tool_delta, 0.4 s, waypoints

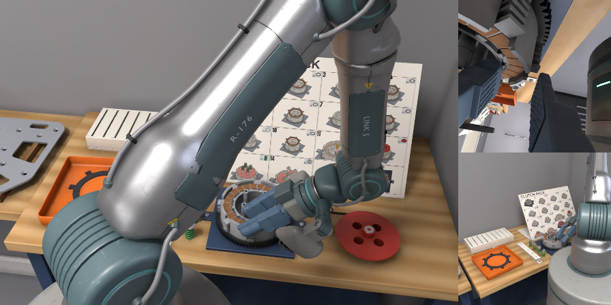R 36 684 592, -75 66 8, -15 -5 -99, 32. Camera 754, 0 64 77, 100 0 0

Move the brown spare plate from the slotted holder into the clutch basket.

R480501480500501500501
